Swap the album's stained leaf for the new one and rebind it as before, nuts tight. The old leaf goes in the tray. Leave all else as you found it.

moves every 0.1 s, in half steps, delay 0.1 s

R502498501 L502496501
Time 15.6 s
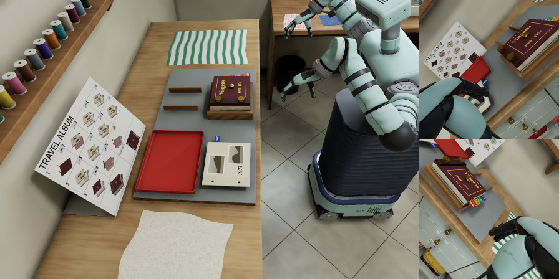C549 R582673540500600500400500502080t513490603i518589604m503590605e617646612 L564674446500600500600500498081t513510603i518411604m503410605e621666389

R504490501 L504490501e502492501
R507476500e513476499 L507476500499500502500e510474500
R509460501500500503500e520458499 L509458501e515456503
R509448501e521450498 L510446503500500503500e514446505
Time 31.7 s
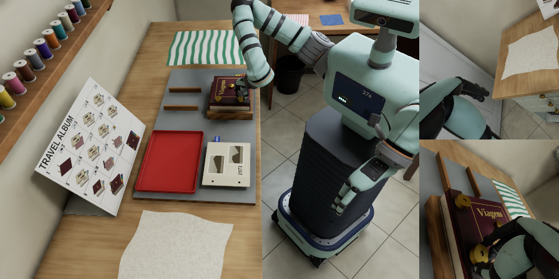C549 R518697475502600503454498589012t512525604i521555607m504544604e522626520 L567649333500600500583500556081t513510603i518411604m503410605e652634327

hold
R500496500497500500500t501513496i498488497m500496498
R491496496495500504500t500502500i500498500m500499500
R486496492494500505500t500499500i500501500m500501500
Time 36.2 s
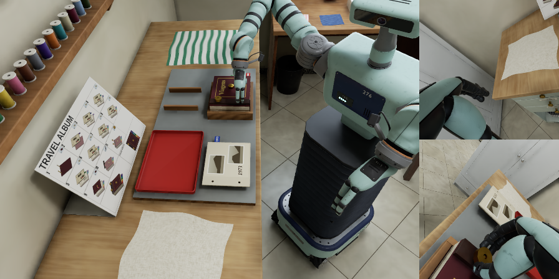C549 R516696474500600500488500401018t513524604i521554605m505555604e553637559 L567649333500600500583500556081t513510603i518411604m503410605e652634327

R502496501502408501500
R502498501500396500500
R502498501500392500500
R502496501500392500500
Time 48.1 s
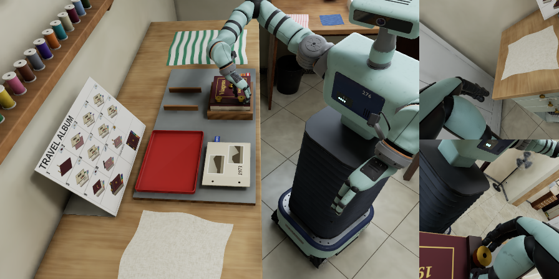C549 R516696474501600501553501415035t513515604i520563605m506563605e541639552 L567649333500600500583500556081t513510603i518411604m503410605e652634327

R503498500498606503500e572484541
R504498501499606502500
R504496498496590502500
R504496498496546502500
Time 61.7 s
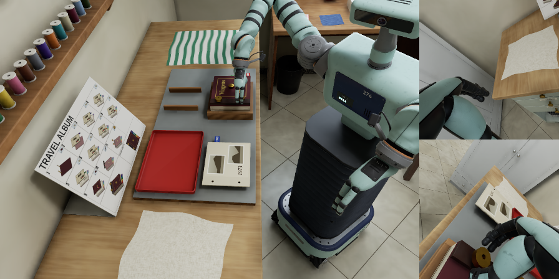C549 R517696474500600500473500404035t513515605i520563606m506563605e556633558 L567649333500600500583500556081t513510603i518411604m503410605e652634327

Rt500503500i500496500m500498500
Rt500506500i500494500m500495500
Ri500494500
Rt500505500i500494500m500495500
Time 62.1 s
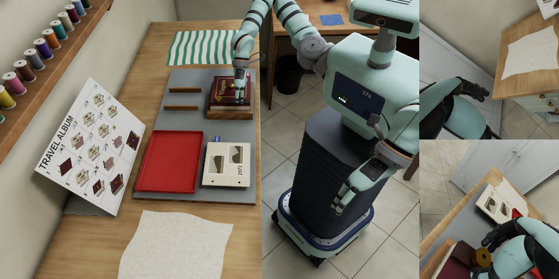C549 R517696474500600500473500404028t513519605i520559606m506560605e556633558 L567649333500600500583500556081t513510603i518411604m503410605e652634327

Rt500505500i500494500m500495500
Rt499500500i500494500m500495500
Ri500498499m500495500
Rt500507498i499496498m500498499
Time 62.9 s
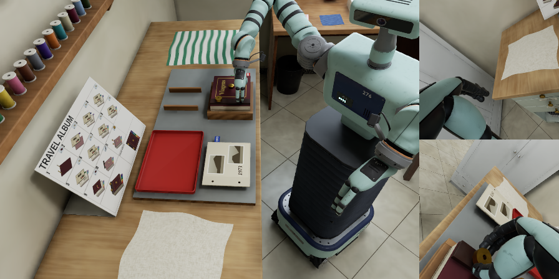C549 R517696474500600500474500403018t513523604i520553606m505554605e556633558 L567649333500600500583500556081t513510603i518411604m503410605e652634327

R500498500502454501500
R499498502502426501500m500490496
R499498502500404500500
R499498502500394500500
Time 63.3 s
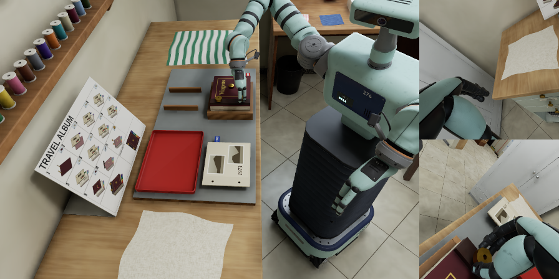C549 R517696474499600501517501401017t514523604i521553606m505554605e547636555 L567649333500600500583500556081t513510603i518411604m503410605e652634327

R500498500501392498500
R500498500501392498500
R502498501500392500500
R502498501502392501500e433520433
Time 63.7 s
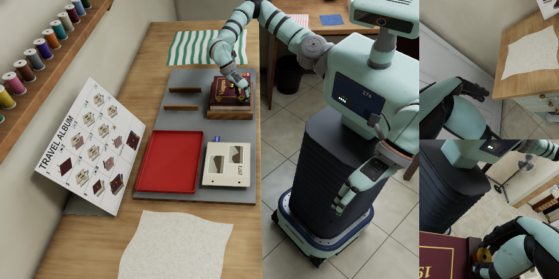C549 R517696474500600500578500437017t514524604i521553606m505554605e535642547 L567649333500600500583500556081t513510603i518411604m503410605e652634327

R500498500503392500500
R500498500503392500500
R500498500502392501500
R502498501502394501500
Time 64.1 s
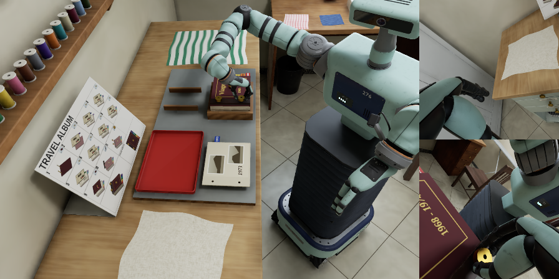C549 R517696474500600500599500515017t513524604i521553606m505555605e522645534 L567649333500600500583500556081t513510603i518411604m503410605e652634327

R503498500502394501500
R501498498502392501500
R502496501502392501500
R502496501502392501500
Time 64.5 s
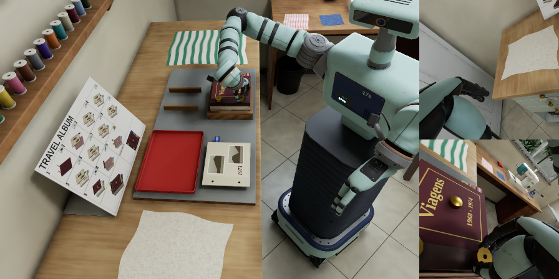C549 R517696474500600500556500583017t513524604i521553606m505555605e518640523 L567649333500600500583500556081t513510603i518411604m503410605e652634327

R502498501502392501500
R502498501500394500500
R502496501500402500500
R502496501500440500500
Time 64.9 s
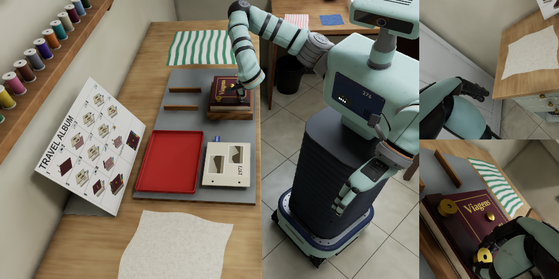C549 R517696474500600500468500595017t513524604i521553606m505555605e521631522 L567649333500600500583500556081t513510603i518411604m503410605e652634327

R502498501500480500500
hold
hold
Rt501518494i498490496m500491496
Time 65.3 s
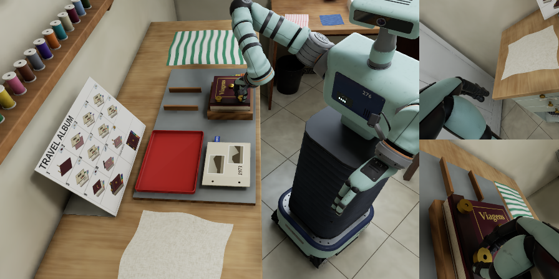C549 R517696474500600501452499587017t513524604i521553606m505555605e521630523 L567649333500600500583500556081t513510603i518411604m503410605e652634327

R502496501500504500500t500506499i499497499m500497499
R502496501500506500500t500499500i500501500m500501500
R502498501500510500500t500499500i500501500m500501500
R502498501500520500500t500499500i500502500m500502500
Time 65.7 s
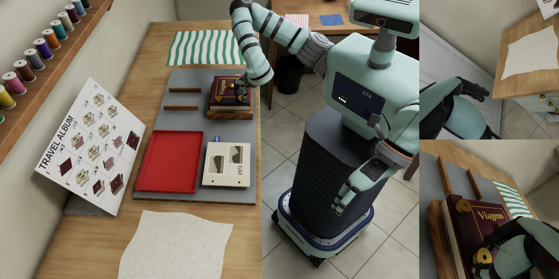C549 R517695474500600501455499589021t513522605i521554606m505556605e521630522 L567649333500600500583500556081t513510603i518411604m503410605e652634327

R502498501499536502500t501498500i500502500m500502500
R502498501499566502500t501495500i500507500m500505500
R502498501500594500500t500494500i499508500m500508500
R502498501500604500500m500506500
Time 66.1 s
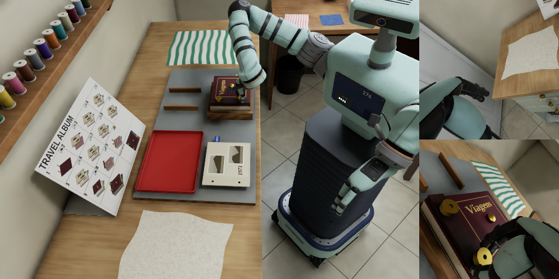C549 R517695474499600500493500600028t514518605i521559606m505560605e520632520 L567649333500600500583500556081t513510603i518411604m503410605e652634327

R500498503499606502500m500502500
R502498504499606502500
R502498504498606499500
R502498504498606499500e512532543
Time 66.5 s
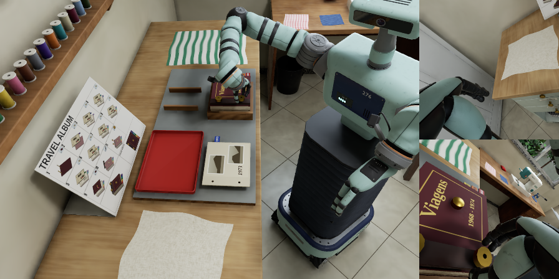C549 R517695474500600500576500565036t513515605i520564606m505564605e518643526 L567649333500600500583500556081t513510603i518411604m503410605e652634327

R500498503499606502500
R502498501499606502500i500499500
R503498500499608502500
R503498500499608502500
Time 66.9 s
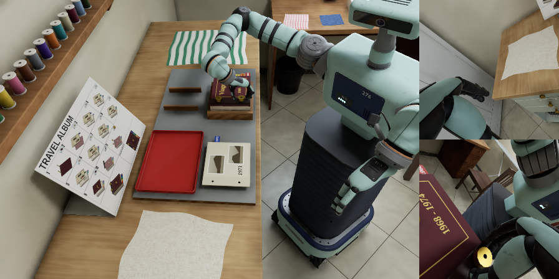C549 R516696474499600501600501499036t513515605i520563606m505564605e522646535 L567649333500600500583500556081t513510603i518411604m503410605e652634327

R503498502497606500500
R503498502497606500500
R503498500499608502500
R503498500499608502500
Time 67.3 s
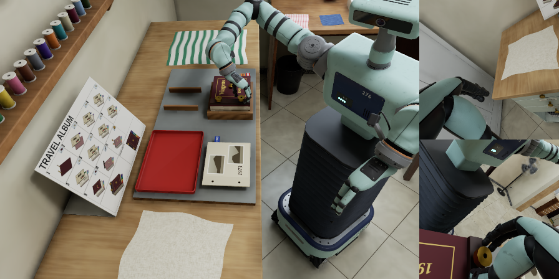C549 R516696474500600502566501425035t513515605i520563606m505564605e535641548 L567649333500600500583500556081t513510603i518411604m503410605e652634327

R502496501498606503500e577468540
R504498501498606503500
R506498499496600502500
R504496498496560502500
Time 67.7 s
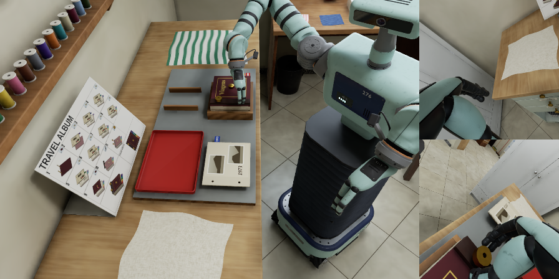C549 R516696474500600501481501402035t513515605i520563606m505564605e555632557 L567649333500600500583500556081t513510603i518411604m503410605e652634327

R504496498498518503500
R503498500499502502500
R502498501
hold
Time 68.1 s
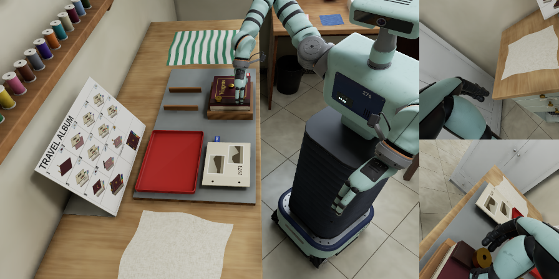C549 R516696474500600500473500404035t513515605i520563606m505564605e557631557 L567649333500600500583500556081t513510603i518411604m503410605e652634327

Rt500504500i500496500m500497500
Rt500506500i500493500m500495500
Rm500495500
Rt500505500i500493500m500495500
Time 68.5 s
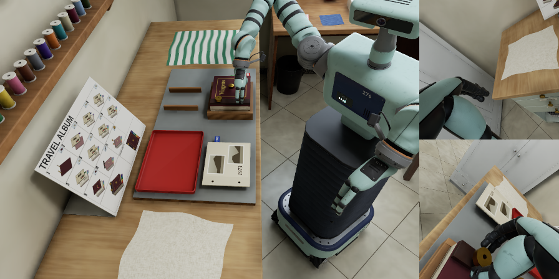C549 R517696474500600500473500404026t513520605i520557606m505559605e557631557 L567649333500600500583500556081t513510603i518411604m503410605e652634327

Rt500505500i500493500m500495500
Rt499500500i500493500m500495500
Ri500498499m500495500
Rt500503499i499495498m500499499
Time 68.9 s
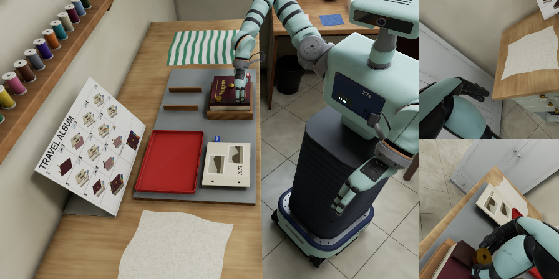C549 R517696474500600500473500404021t513520605i521554607m505555606e557631557 L567649333500600500583500556081t513510603i518411604m503410605e652634327

Rt501513497i499492497m500496498
Rt502522493i498488496m499493496
R500496503500496500500t502527490i497485495m499489495
R502496501500476500500
R502498501500452500500i497484495
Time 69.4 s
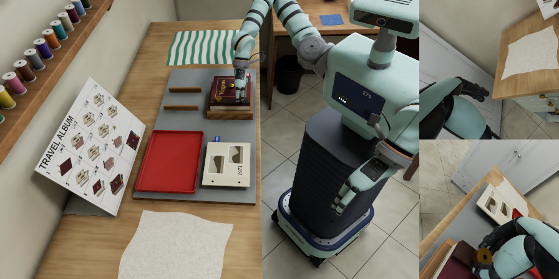C549 R517696474500600500474500403018t514523604i521553606m505554605e556631557 L567649333500600500583500556081t513510603i518411604m503410605e652634327

R499498502500426500500t502524491
R499498502500404500500
R499498502500394500500
R500498500501392498500
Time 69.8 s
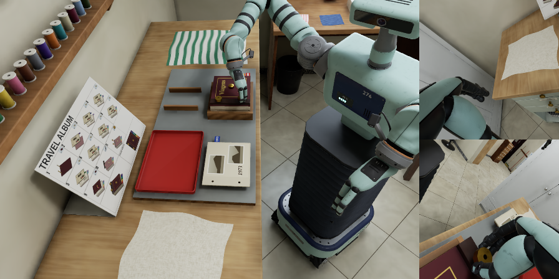C549 R517696474499600500537500407017t514523604i520553606m505554605e543638553 L567649333500600500583500556081t513510603i518411604m503410605e652634327

R500498500503394500500
R500498500502394501500e427528441
R502498501502392501500t500523492i497484494
R502496501502392501500
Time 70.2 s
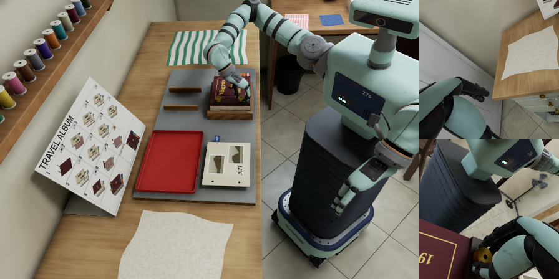C549 R517696474500600500589500455017t514523604i520553606m505554605e531643544 L567649333500600500583500556081t513510603i518411604m503410605e652634327

R500496500502394501500
R500498500502394501500
R501498498502392501500
R501496498502392501500
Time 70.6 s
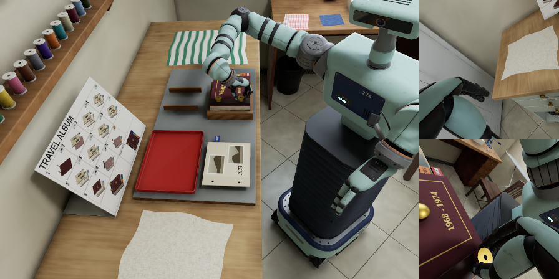C549 R516696474500600499590500544017t512523604i520552606m505554605e519644528 L567649333500600500583500556081t513510603i518411604m503410605e652634327

R503496500502392501500
R504496498502394501500
R503496500500394503500
R503496500500392503500
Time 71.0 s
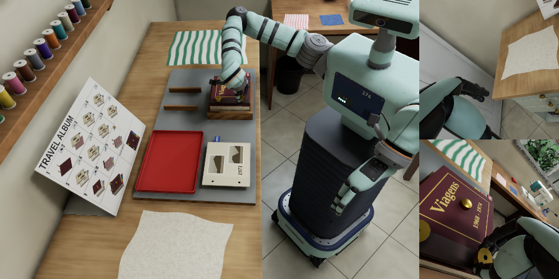C549 R516696474501600500538500592017t512523604i520552606m505554605e518638522 L567649333500600500583500556081t513510603i518411604m503410605e652634327

R503496500502392501500
R503496500502400501500
R504494501499438502500
R504492501499478502500
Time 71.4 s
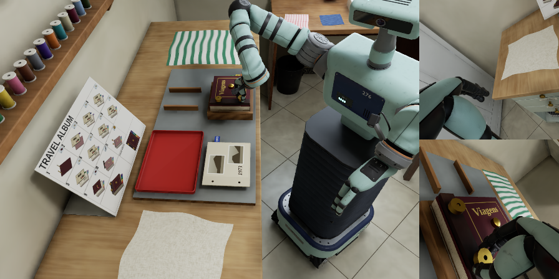C549 R516696474500600501460499592017t512523604i520552606m505554605e521631522 L567649333500600500583500556081t513510603i518411604m503410605e652634327

R502492501
hold
hold
R502496501t502518495i499489496m500493498
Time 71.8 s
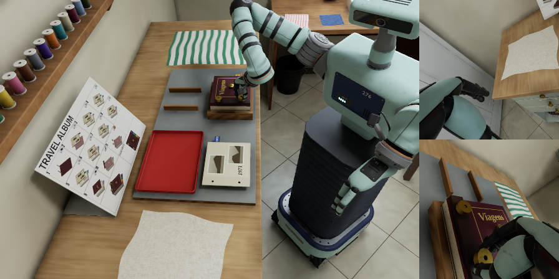C549 R516695474500600500452500588017t512523604i520552606m505554605e522631523 L567649333500600500583500556081t513510603i518411604m503410605e652634327

hold
Ri498489496
Rm500492497
hold
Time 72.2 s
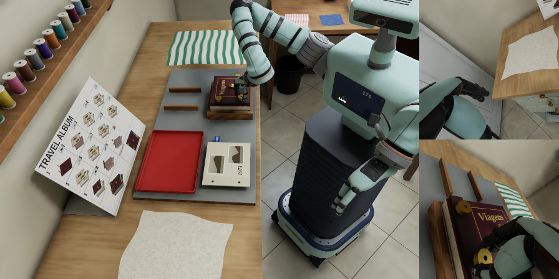C549 R516695474500600500452500588018t511522605i521551606m505554605e522631523 L567649333500600500583500556081t513510603i518411604m503410605e652634327

R502494501
R502480501
R498466499500504500500
R477468494500528500500
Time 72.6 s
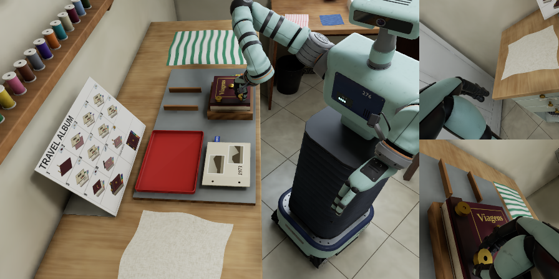C549 R516692474499600500452500588018t511522605i520551606m505554605e523629524 L567649333500600500583500556081t513510603i518411604m503410605e652634327

R453476486500556500500e494482464
R435484481500574500500t504520494i498489496
R426492477500582500500t504522493i498488496m500491496
R423500477500586500500t504525491i498487495m500490495e477510439
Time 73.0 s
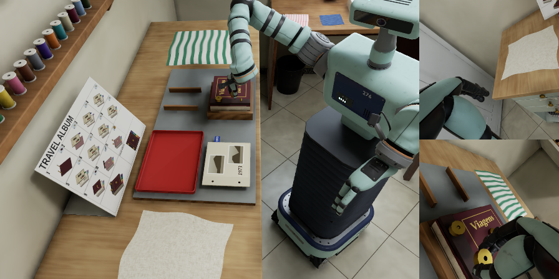C549 R505688470501600500496500600018t512522605i520551606m505554605e520627514 L567649333500600500583500556081t513510603i518411604m503410605e652634327

R425502478500586503500i497486494
R426504480500586503500e478522438
R428508481500586503500t504525491i497486495e480526435
R427512482499586504500e477540435
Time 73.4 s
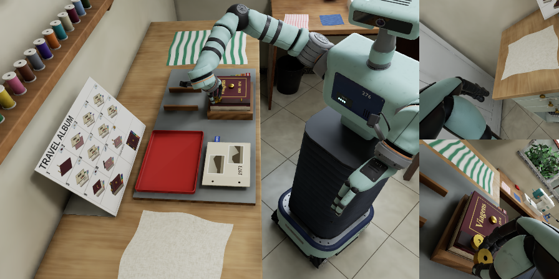C549 R489689466501600501552499585017t512522605i520551606m505553605e516630504 L567649333500600500583500556081t513510603i518411604m503410605e652634327

R429522482499584504500e475558435
R444548485499572502500
R464572492499558502500
R484580498500540503500
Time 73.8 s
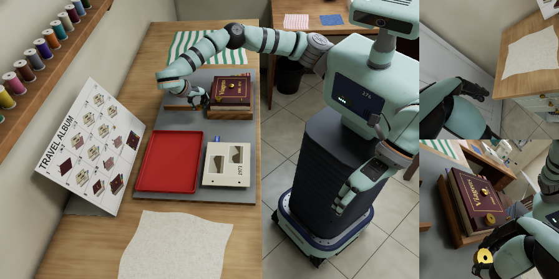C549 R474695461501600500592499539017t513523605i520551606m505554605e511641491 L567649333500600500583500556081t513510603i518411604m503410605e652634327

R498578503499524502500
R503560502499514502500
R503540502
R504528501499502502500
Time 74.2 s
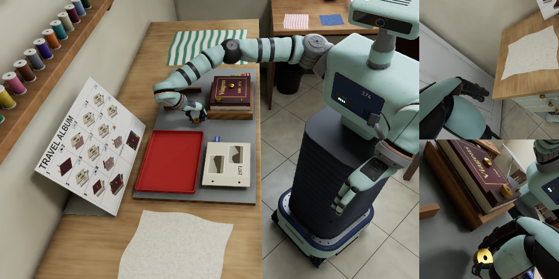C549 R471713461500600501599500517017t513523605i520551606m505554605e509656491 L567649333500600500583500556081t513510603i518411604m503410605e652634327

R504518501t503519494i498489496m500493498
R503508502t503518494
hold
hold
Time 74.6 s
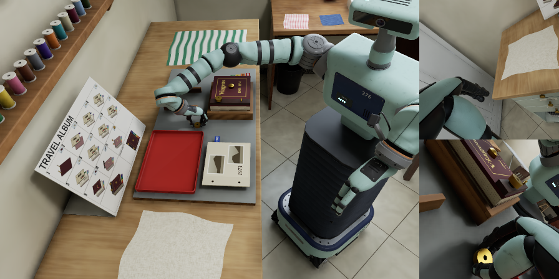C549 R471717461500600500599500516018t513522605i521552606m505554605e509657492 L567649333500600500583500556081t513510603i518411604m503410605e652634327

hold
Rt501509498i499494499m500496499
R504498501500502500500t499500500i500500501m500500501
Rt500499500i500501500m500501500
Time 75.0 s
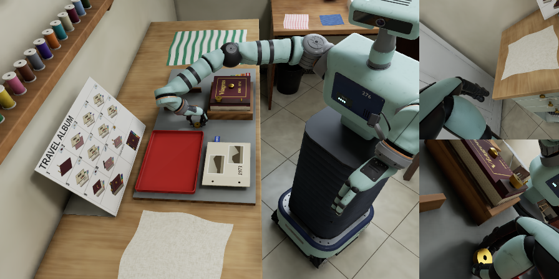C549 R471717461500600500599500516019t513521605i521553607m506555606e509658492 L567649333500600500583500556081t513510603i518411604m503410605e652634327

Rt500499500i500501499m500502499
R503496502500502500500t500499500i500502499m500502499
R503492502t500498500i500503500m500503500
R504478501500504500500t500493499i499511499m500508500
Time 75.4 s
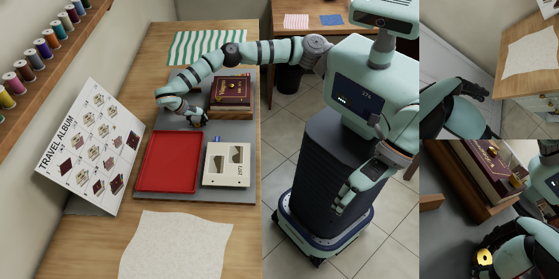C549 R471716461500600500599500515024t513519605i521555606m506557605e509657492 L567649333500600500583500556081t513510603i518411604m503410605e652634327

R504460501500506500500
R504434501500510500500t500496500
R506414502500516500500t500499500i500502500
R509404504500524500500
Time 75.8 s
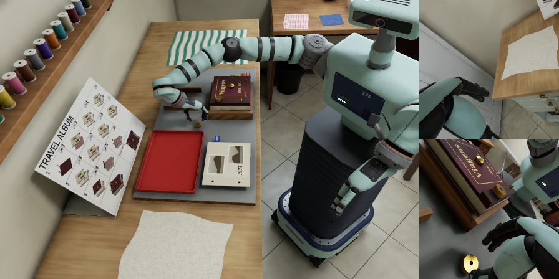C549 R471705461500600500600500508038t512514604i520564605m506564605e509653493 L567649333500600500583500556081t513510603i518411604m503410605e652634327

R515408510500534500500t500501500
R527438517500550500500
R537468524498564499500
R538484529498572499500
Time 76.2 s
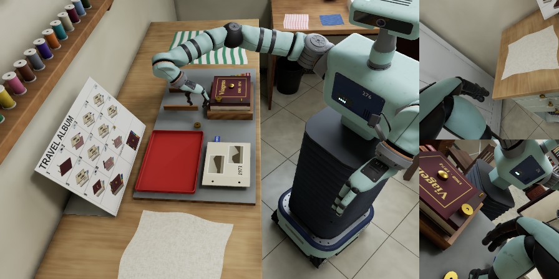C549 R475689463499600501597501476037t513514604i520564605m506564605e511645504 L567649333500600500583500556081t513510603i518411604m503410605e652634327

R540490531498574499500
R542492527498574499500
R543492526498574499500
R543492526498574499500
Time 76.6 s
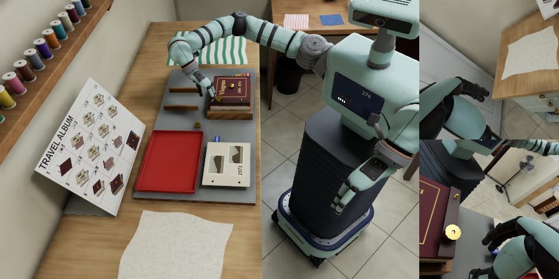C549 R484688470499600501570502428037t513515604i520564605m506564605e519647529 L567649333500600500583500556081t513510603i518411604m503410605e652634327

R540494526496574499500
R539494525496574499500
R537496524498572499500
R524506515498570499500
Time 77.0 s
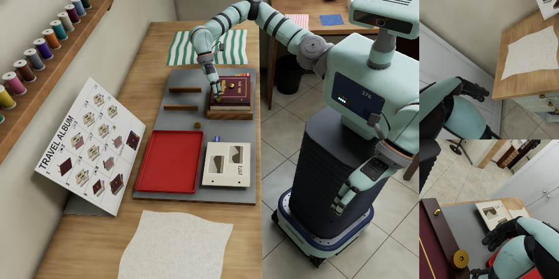C549 R493687476499600501513501401037t513515604i520564605m506564605e538640550 L567649333500600500583500556081t513510603i518411604m503410605e652634327

R511514505498564499500
R506512502498548499500
R503508500499532502500
R502502501499516502500
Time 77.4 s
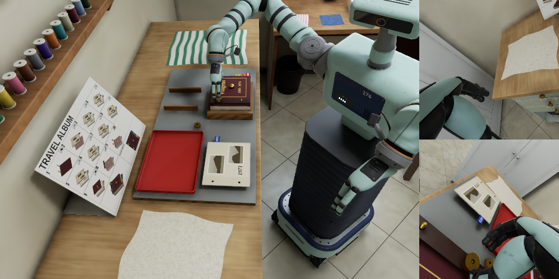C549 R494690476499600500475500403037t513515604i520564605m506564605e546636554 L567649333500600500583500556081t513510603i518411604m503410605e652635327

hold
hold
hold
R503514500501500498500
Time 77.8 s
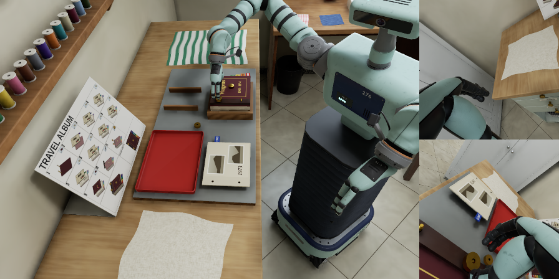C549 R494690477499600500473500404037t513515604i520564605m506564605e546636554 L567649333500600500583500556081t513510603i518411604m503410605e652634327

R501528498
R500528500
R502522501
R504512501
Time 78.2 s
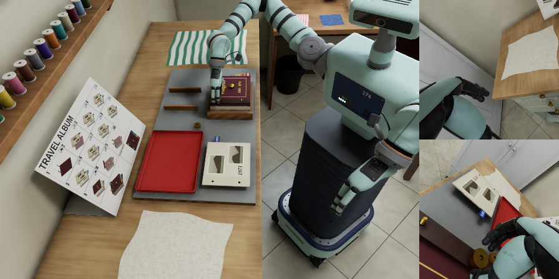C549 R494696476500600500473500404037t513515604i520564605m506564605e545637554 L567649333500600500583500556081t513510603i518411604m503410605e652634327

hold
hold
hold
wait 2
R500496500
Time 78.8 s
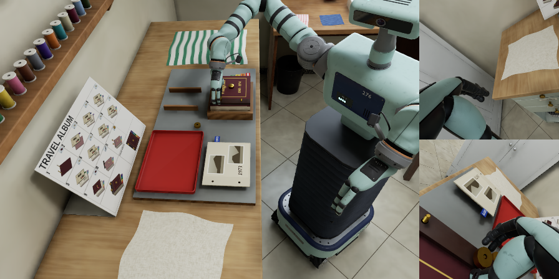C549 R494697476500600500473500404037t513515604i520564605m506564605e545637553 L567649333500600500583500556081t513510603i518411604m503410605e652634327

hold
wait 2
Rt500505500i500495500m500495500
hold
Ri500495500m500495500
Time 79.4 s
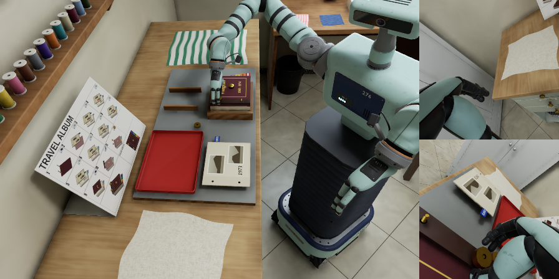C549 R494697476500600500473500404032t513517604i520562605m506562605e544637553 L567649333500600500583500556081t513510603i518411604m503410605e652634327

Rt500504500i500495500m500495500
Rt500504500i500495500m500495500
Rt500504500i500494500m500495500
Rt500499500i500494500m500495500
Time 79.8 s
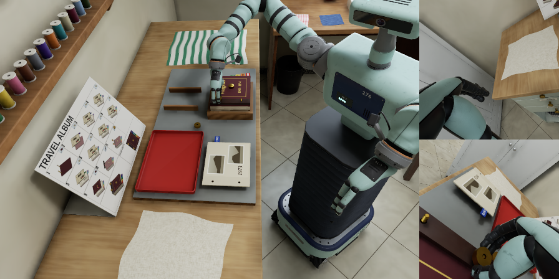C549 R494697476500600500473500404023t513520605i520556606m506556605e544637553 L567649333500600500583500556081t513510603i518411604m503410605e652634327

Rt500501500i499498500m500499500
Rt501511497i499495498m500496498
Rt502521494i498492497m499493496
Rt502526491i498489496m499490495
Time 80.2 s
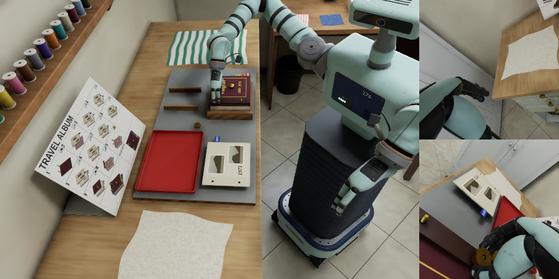C549 R494697476500600500473501404020t513521604i520554606m506554605e544637553 L567649333500600500583500556081t513510603i518411604m503410605e652634327

Rt502524492
R500496500500488500500t502524492i498487496m500489496
R500496500500466500500
R502498501500438500500
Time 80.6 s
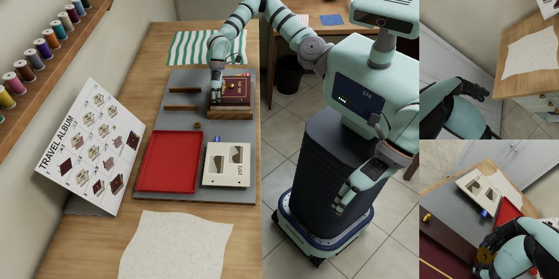C549 R494697476500600500477500403018t513523604i520554605m505554605e544637553 L567649333500600500583500556081t513510603i518411604m503410605e652634327

R502498501500408500500
R502498501500390500500
R502498501500384500500t498523491
R502498501500384500500e429532430
